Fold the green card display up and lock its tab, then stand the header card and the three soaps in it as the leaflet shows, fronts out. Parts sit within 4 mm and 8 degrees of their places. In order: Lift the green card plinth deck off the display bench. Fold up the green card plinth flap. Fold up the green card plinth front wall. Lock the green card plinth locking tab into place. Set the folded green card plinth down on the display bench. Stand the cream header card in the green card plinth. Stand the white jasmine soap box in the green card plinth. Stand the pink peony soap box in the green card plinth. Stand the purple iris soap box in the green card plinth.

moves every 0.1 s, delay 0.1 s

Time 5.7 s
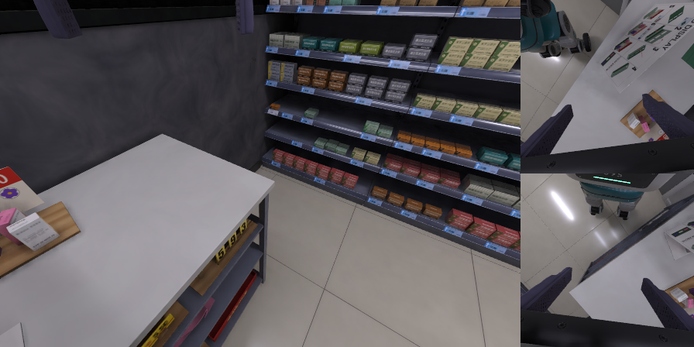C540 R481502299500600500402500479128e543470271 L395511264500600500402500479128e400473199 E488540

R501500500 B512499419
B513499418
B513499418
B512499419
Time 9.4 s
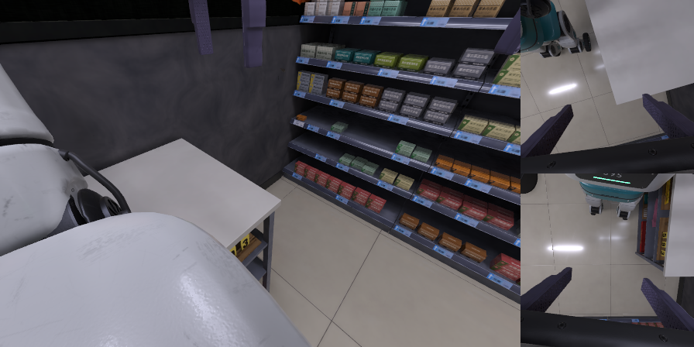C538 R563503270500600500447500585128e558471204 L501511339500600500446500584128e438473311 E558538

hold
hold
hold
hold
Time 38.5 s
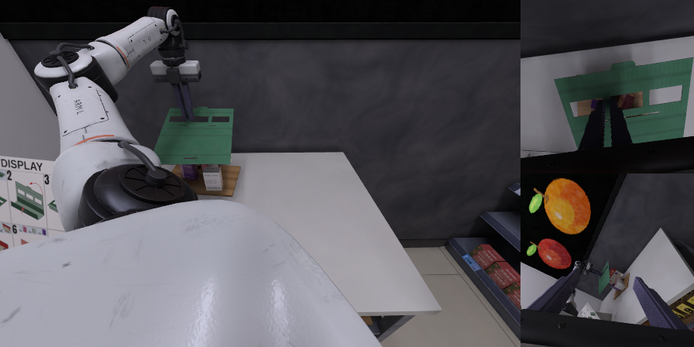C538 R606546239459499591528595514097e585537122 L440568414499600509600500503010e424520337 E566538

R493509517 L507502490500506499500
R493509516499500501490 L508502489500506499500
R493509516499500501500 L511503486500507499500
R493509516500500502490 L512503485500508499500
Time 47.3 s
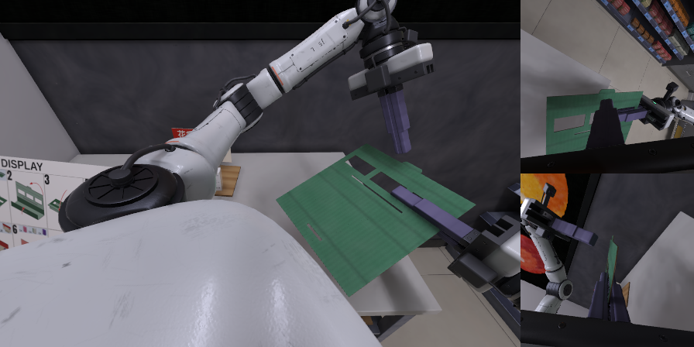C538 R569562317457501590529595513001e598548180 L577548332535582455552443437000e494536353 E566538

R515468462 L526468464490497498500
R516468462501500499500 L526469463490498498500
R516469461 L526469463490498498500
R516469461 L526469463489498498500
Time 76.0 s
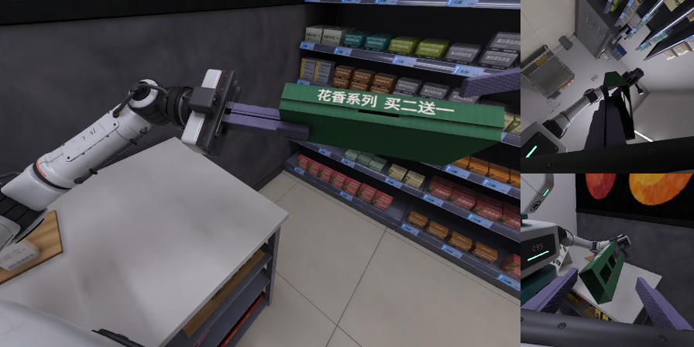C542 R570520306403524505509515598115e628523233 L519533312595500468527442577001e398564296 E519542

R489499508478497494500 L500504501502500499500
R485503507478498493500 L500504501503500499500
R483507506478498492500 L501504501503500499500
R482510504478499491500 L501503501502500499500
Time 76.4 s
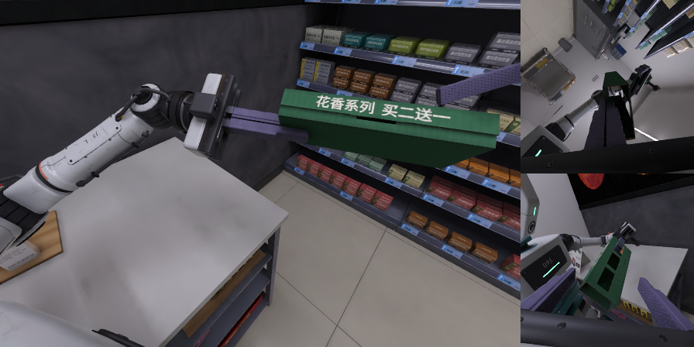C542 R565520309406533490508547588115e620517245 L519535312595500468526439575001e398565296 E519542

R479514503478500490500e483489519 L500503501502500499500
R477518500479500490500e485491516 L500503500503500499500
R472520496482500491500 L500502500
R469520494487501492500
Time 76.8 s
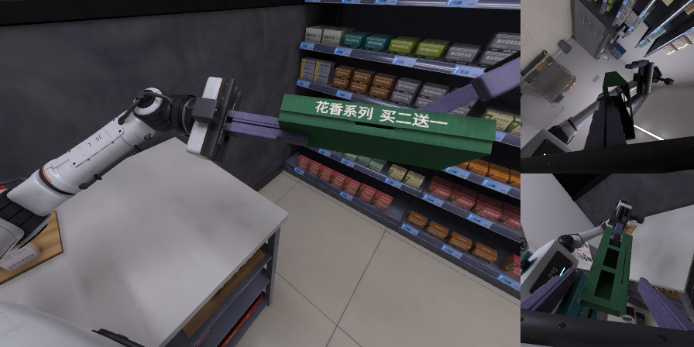C542 R555527310412542477516572568115e614514252 L520537312595500468525436573001e399566296 E519542

R472516493493501496500 L500500500
R479511494498500499494
R490506497500500500500
R497501499
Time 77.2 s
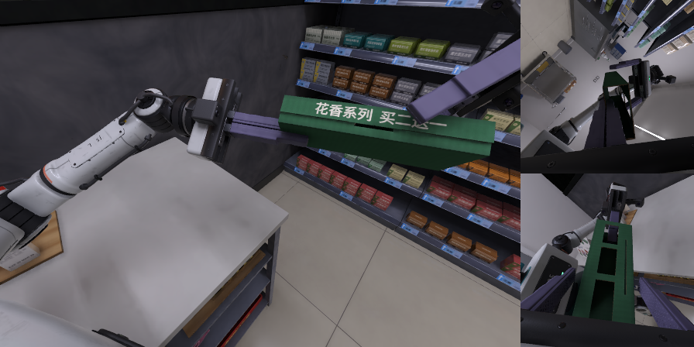C542 R544534307414544473521577561115e614514252 L520537312595500468525436573001e398566296 E519542

hold
R500500500500500500494
hold
R500500500500500500494
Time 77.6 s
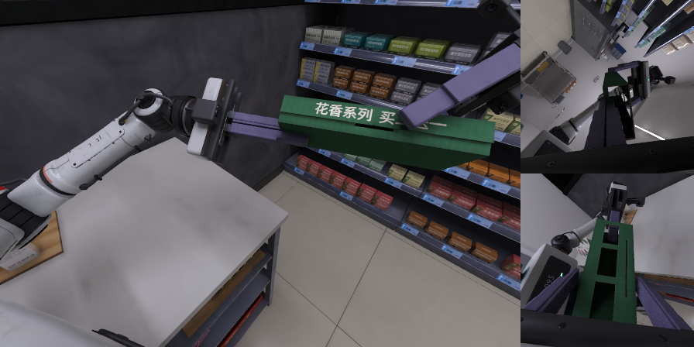C542 R544534307414544474521577561103e614515252 L520537312595500468525436573001e398566296 E519542

hold
R500500500500500500494
hold
R500500500500500500494
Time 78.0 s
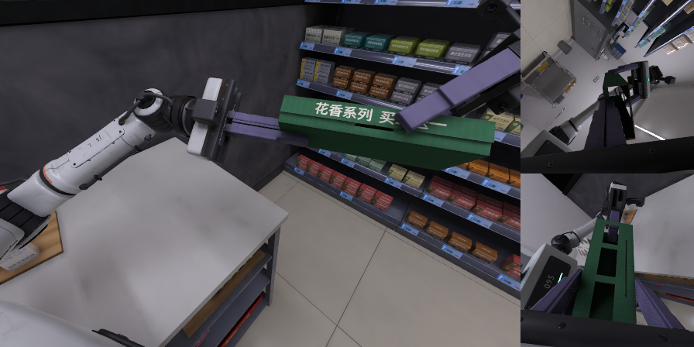C542 R544534307414544474521577561091e614515252 L520537312595500468525436573001e398566296 E519542

hold
R500499499500500500494
hold
R500500500
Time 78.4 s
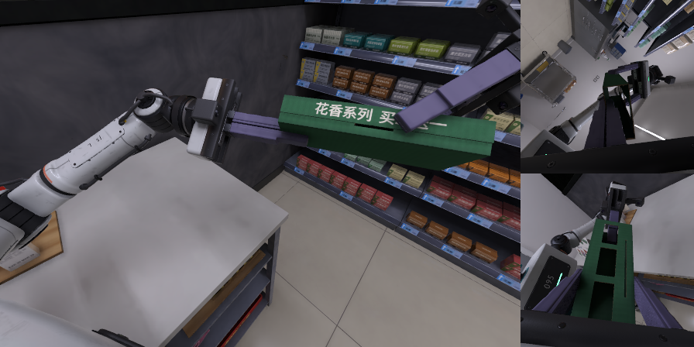C542 R544534307414544474521577561088e614514251 L520537312595500467525436573001e399566296 E519542

hold
hold
hold
R500499500500500501490 L500500500500500500513
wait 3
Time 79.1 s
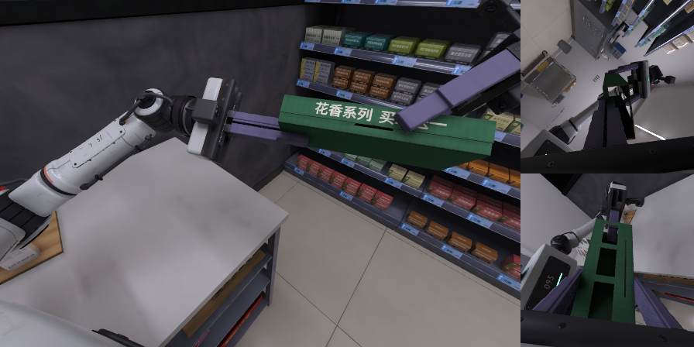C542 R544533307414544474521577561088e614515251 L520537312594500467525436573013e399566296 E519542

R500501500500500500500 L500500500
hold
L495500502
L486500505
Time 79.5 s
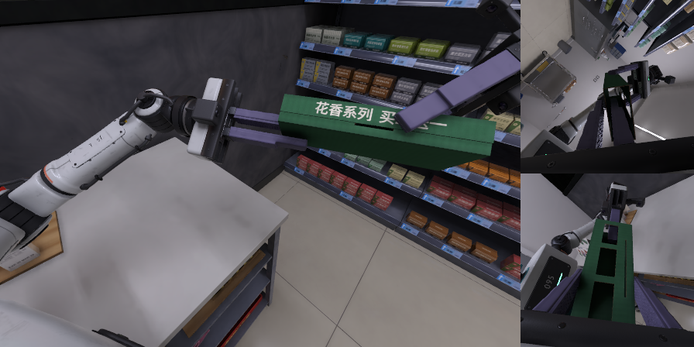C542 R544534307414544474521577561088e614515251 L519537313595500467525436573013e398566295 E519542

L480500507
L478500507
L479500507
L479500507
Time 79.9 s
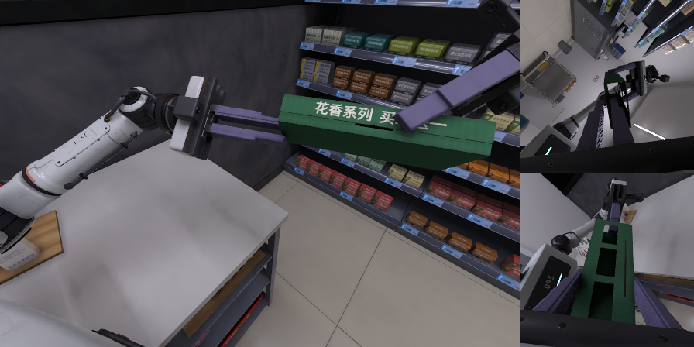C542 R544534307414544474521577561088e615515251 L510537316595500468525436573013e393565292 E519542

R503507493502500500500 L472501508504500503506
R506519481506499500500 L460504508510500507500
R503529477509499500500 L452505507513500510512
R493534484510499499500e516509479 L449508505514501511500
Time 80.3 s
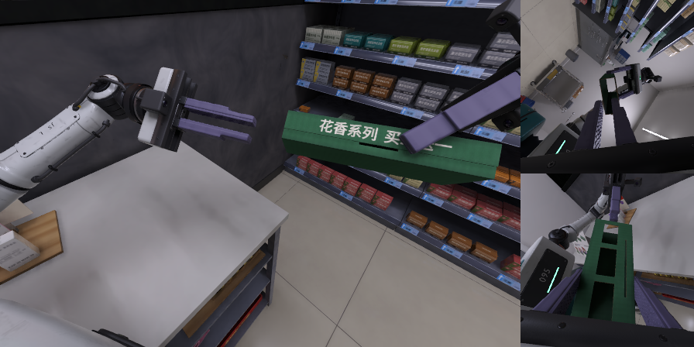C542 R545541301414546477520571567088e621518244 L493538319594512469530430565025e384557287 E519542

R482536495510499499500e507508492 L448511504515502511506
R475534504510499499500 L448512503515502511500
R472532510509499499500 L448513502515502511505
R469529514509499498500 L448514501514503511500
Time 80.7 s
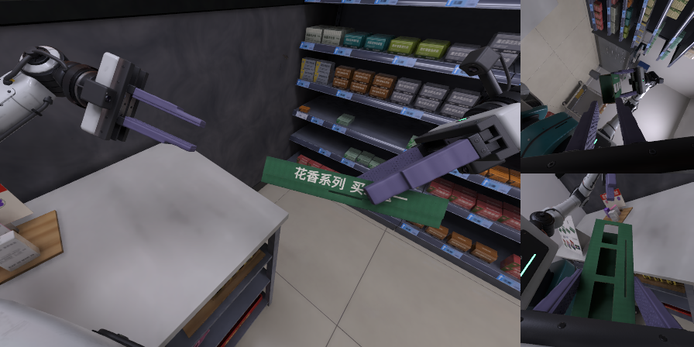C542 R535556301415550483520560577088e622522244 L470543321590534472543423547036e375543277 E519542

R467528517509500498500 L447514500514504511506
R467527519509500498500 L447515499514504511500
R468525520509500498500e483504522 L448514497514504511506
R468524521509500498500 L448513497514505511500
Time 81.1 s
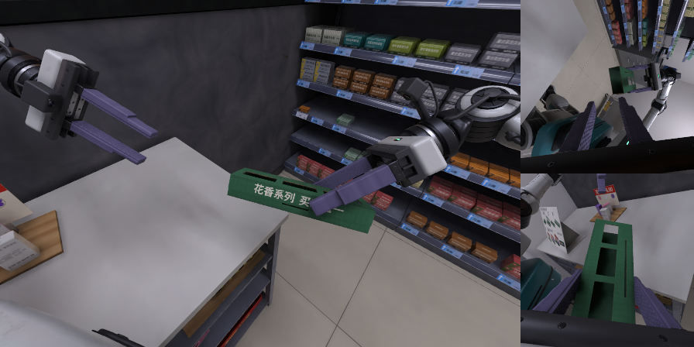C542 R521568309417554488520549585088e616525253 L447549321582553477558423528048e370521264 E519542

R467524522509500497500 L447513498514506511500
R467524523509500497500 L447514498513506511500
R467524523509500497500 L447513498512506512500
R468524523508500497500 L447512498512507512500
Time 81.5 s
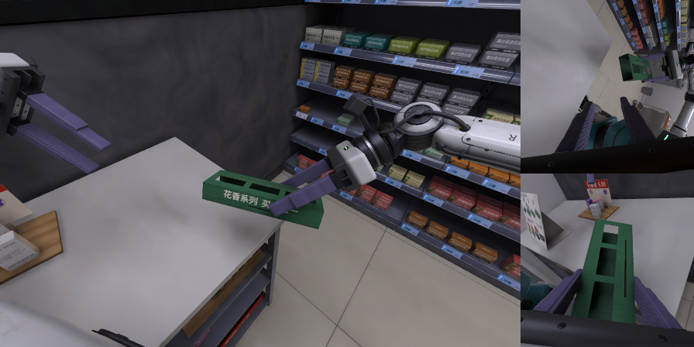C542 R506579319419559495521537591088e606529263 L424554320570570484571430508048e370512256 E519542

R468525523508500497500 L446512498512508511500
R468525523508500497500e470506519 L446512498511508511500
R469525523508500497500 L447511498511509511500
R470524523508501497500 L447510498511510512500
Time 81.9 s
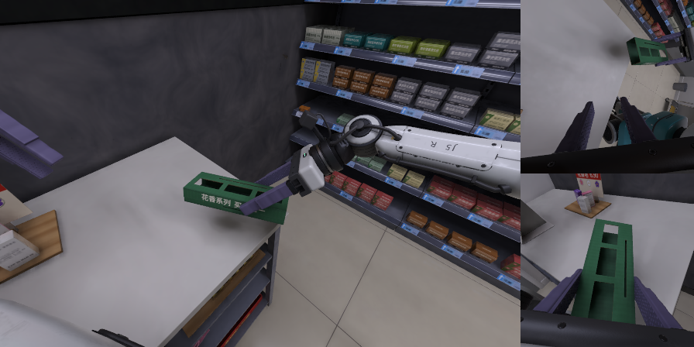C542 R492589329422563501521525595088e592532272 L400558318556582490581443487048e371510251 E519542

R470526522508501497500 L446509498510510512500
R470527522508501497500 L446509498509510512500
R471527522507501496500 L446508499508511512500
R473527521507501496500 L445508499508512512500
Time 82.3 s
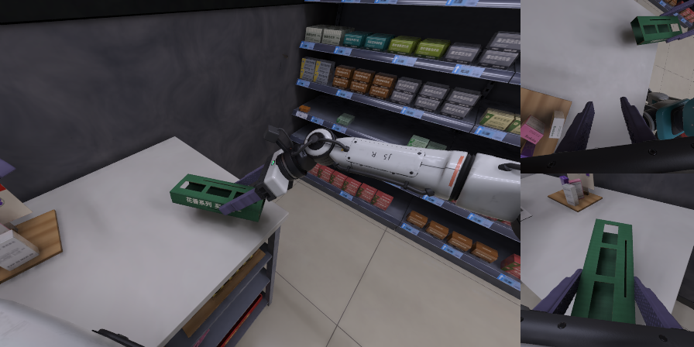C542 R478601338425566508522513597088e577538277 L376562317540592495586461467048e370509249 E519542

R477527518506501497500 L445507499507512512500
R480525516506501498500 L446506499506513512500
R484522513505501498500 L446506500505514512500
R488519510504501498500 L446506501505514512500
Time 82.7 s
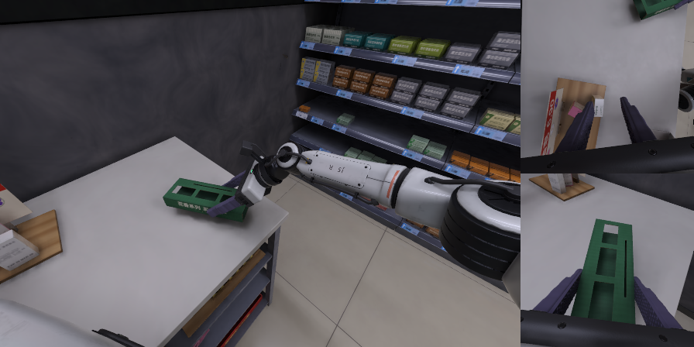C542 R469612345428567514523504597088e563545279 L352564316523597498582479447048e370510252 E519542

R492517507503501498500 L445506501504514512500
R496515504502501499500 L445506501503515512500
R498513502 L450511502503515511500
R499512501501500499500 L459519503502513510500
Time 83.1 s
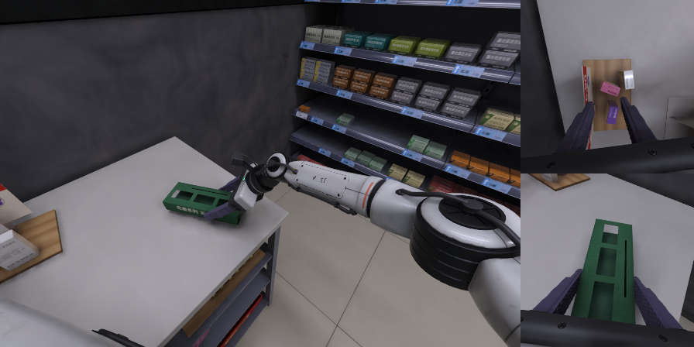C542 R466618347429568517524500597088e558550278 L329567316507600500571495430048e371513259 E519542

R500509500500500499521 L471519502501509508500
R500504500500500500500 L487511502
L497503502500501502500
hold
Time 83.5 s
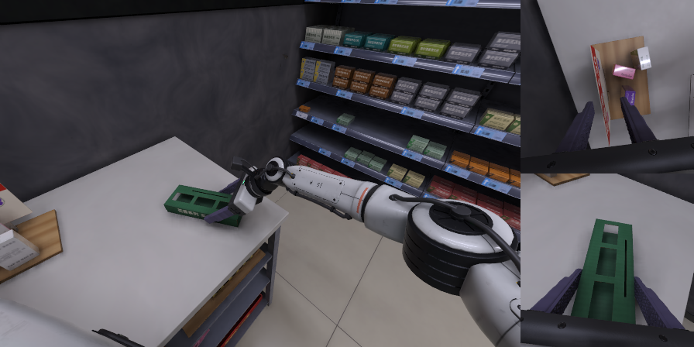C542 R466621347429569518524500597109e557551278 L321572316500600500565500424048e371515261 E519542

hold
hold
hold
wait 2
L499513503500499500500
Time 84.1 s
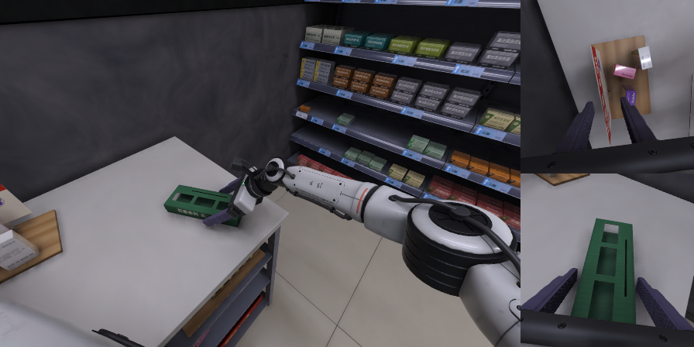C542 R466621347429568517524500597109e557551278 L321572317500600500565500424048e371515261 E519542

L499526504500498500500
L499530503
L499525501
L500515500
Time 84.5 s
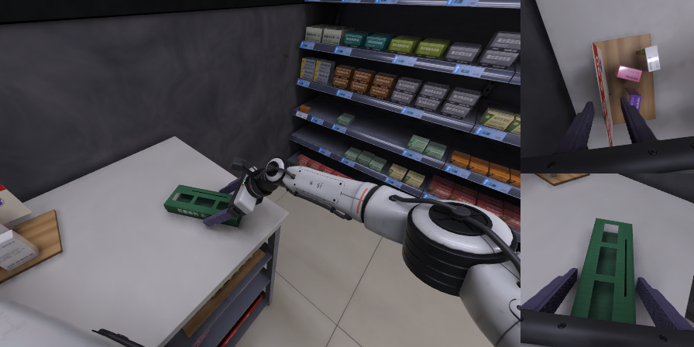C542 R466621347429568517524500597109e557551278 L321584318500600500566500425048e370519261 E519542

hold
hold
L500499500500500500460
L500500500500500500460
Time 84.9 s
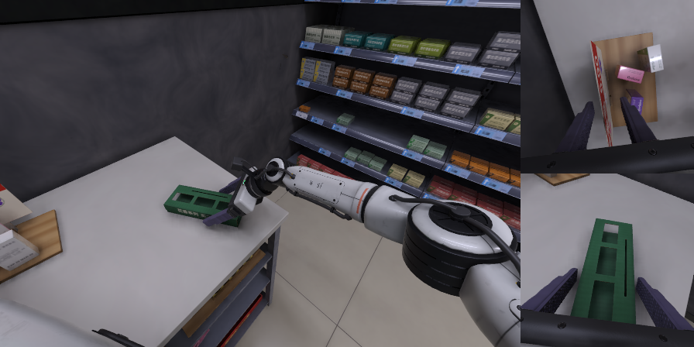C542 R466621347429568517524500597109e557551278 L321585318500600500566500425048e370519261 E519542

L500500500500500500460
hold
L500500500500500500468
hold
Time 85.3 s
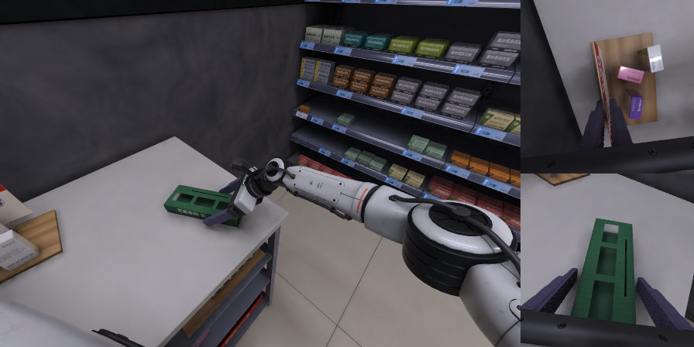C542 R466621347429568517524500597109e557551278 L321585318500600500566500425001e370519261 E519542

hold
hold
R517484496 L500487500
R533468492 L500474501
R541461491e550465498 L504467504501501502500
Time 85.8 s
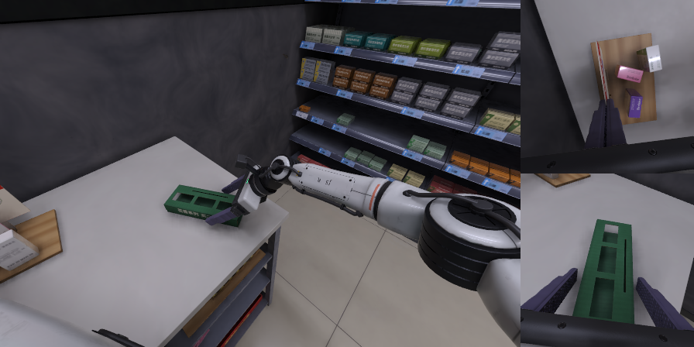C542 R474614345429569518524500597109e568545278 L321579318500600500566500425001e370518262 E519542

R539462489e544466494 L510469510502503504500
R538462490 L520474518502505506500
R539462490 L531480524503506506500
R539462490 L539487526503507506500
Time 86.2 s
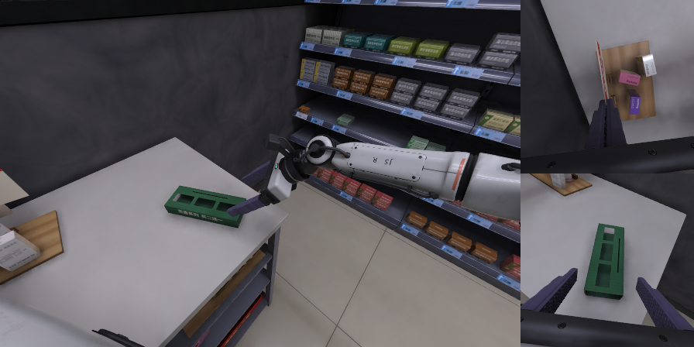C542 R490599341429568518525499597109e586532275 L330569325492600503561507421001e371512258 E519542

R539462489 L543491525502507505500
R538462489 L545495523502507505500e501496499
R536465491 L546497520501507504500
R522478494 L548498518501507503500
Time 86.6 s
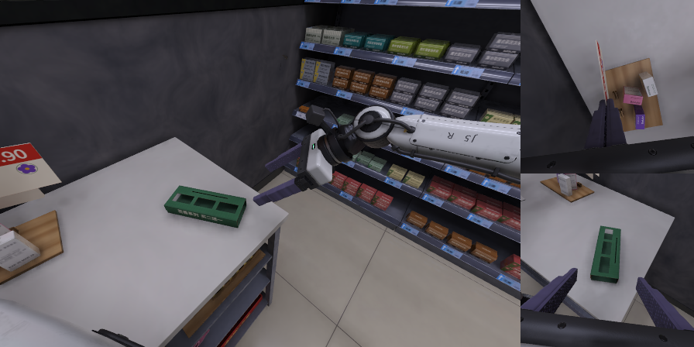C542 R507582337429568518524499597109e600523266 L349566335484598507551514415001e372509257 E519542

L548499516500508503500
R500500499 L548500515500508502500
L549501513500508502500
L550500510499509501500
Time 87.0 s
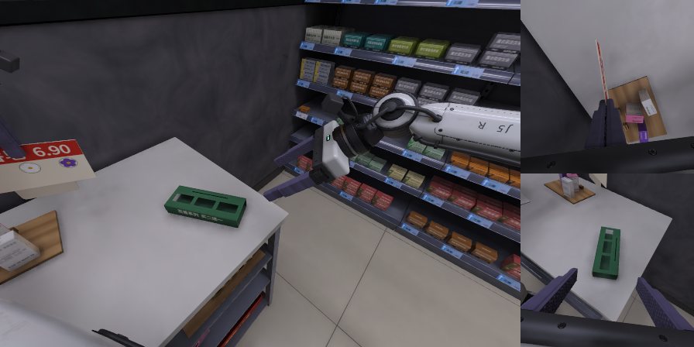C542 R509580336429568518524500597109e602523265 L371566342480598509540516410001e374507262 E519542

L551500509499509501500
L551501508499509500500
L551501507498509499500
L551501506498509499500
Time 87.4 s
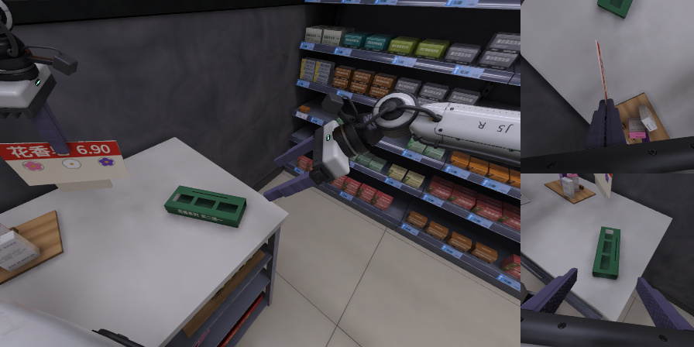C542 R509580336429569517524500597109e601523265 L393566345479597509527514405001e379502270 E519542

L552501505498510499500
L552501504497510498500
L552502504497511497500
L553502504497511496500
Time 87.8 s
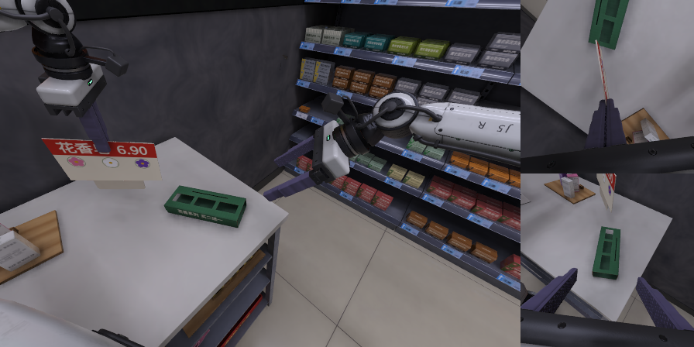C542 R509580336429568518524500597109e601523265 L416567347482598508512510401001e389494278 E519542

L553502504497511496500
L552503505497511495500
L552505506496511494500
L552506508496512494500
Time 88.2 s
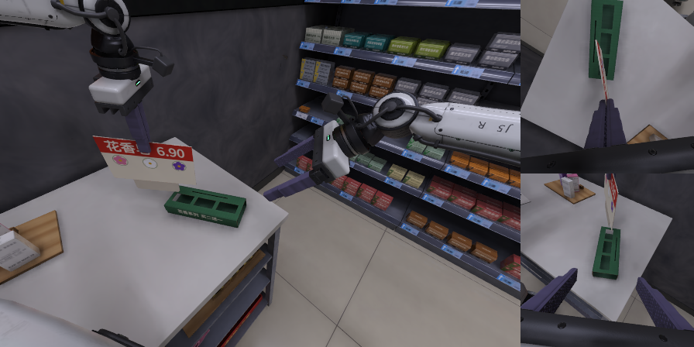C542 R509580336429569518524500597109e601523265 L439569349488599504496504400001e401489288 E519542

L551507510497512494500
L545509512498511494500e519512523
L536511513498509494500e514517522
L523514511498506495500
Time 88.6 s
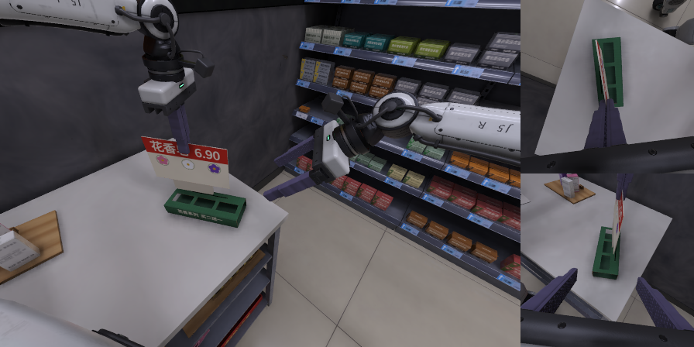C542 R509580336429568518524500597109e601523265 L458573353496600501480500402001e411493298 E519542

L513514508499504496500
R500500500 L505509505500503497500
hold
L500500501
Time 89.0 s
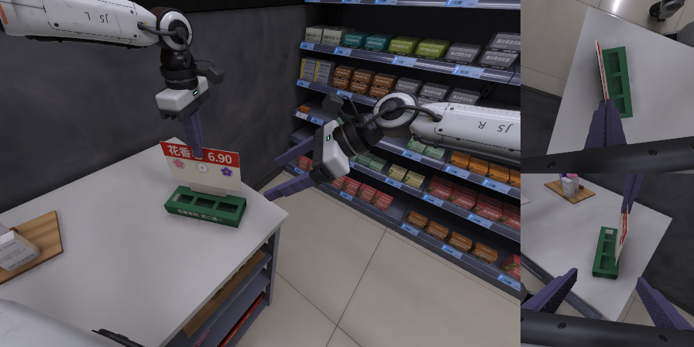C542 R509580336429568517524500597109e601523265 L462577356500600500475500403001e413495301 E519542

L500500500
hold
L500502501
L500503501500499501500
hold
